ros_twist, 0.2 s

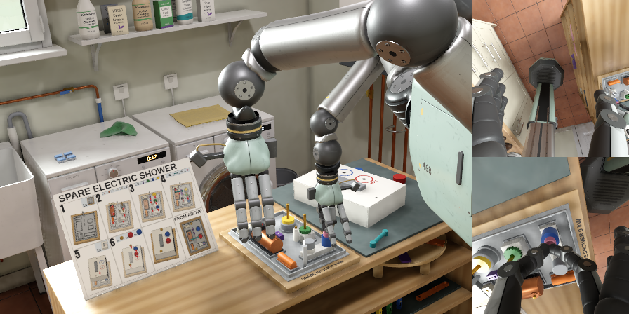R 198 -490 105, 1 0 -100, -15 99 0, 0, tips 0 -9 145, 23 91 138, 0 4 146, -23 91 138. L 483 -27 440, 0 0 -100, 0 -100 0, 126, tips 0 76 145, 23 -74 147, 0 -74 147, -23 -74 147. Base. Camera 604 825 903, -11 -92 -38, -99 15 -6

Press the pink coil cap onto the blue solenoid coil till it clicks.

right_twist: {linear: {x: -0.002, y: 0.002, z: -0.039}, angular: {x: 0.00, y: 0.00, z: 0.00}}
right_gripper: {position: 0.000}
right_thumb: {thumb_x: 0.000, thumb_y: 0.016, thumb_z: -0.012}
right_index: {index_x: 0.000, index_y: -0.004, index_z: 0.001}
right_middle: {middle_x: 0.000, middle_y: -0.023, middle_z: -0.014}
right_ring: {ring_x: 0.000, ring_y: 0.007, ring_z: -0.004}
left_twist: {linear: {x: -0.001, y: 0.003, z: 0.001}, angular: {x: 0.00, y: 0.00, z: 0.00}}
left_gripper: {position: 0.126}
left_thumb: {thumb_x: 0.000, thumb_y: 0.000, thumb_z: 0.000}
left_index: {index_x: 0.000, index_y: 0.000, index_z: 0.000}
left_middle: {middle_x: 0.000, middle_y: 0.000, middle_z: 0.000}
left_ring: {ring_x: 0.000, ring_y: 0.000, ring_z: 0.000}
cmd_vel: {linear: {x: 0.000, y: 0.000}, angular: {z: 0.00}}
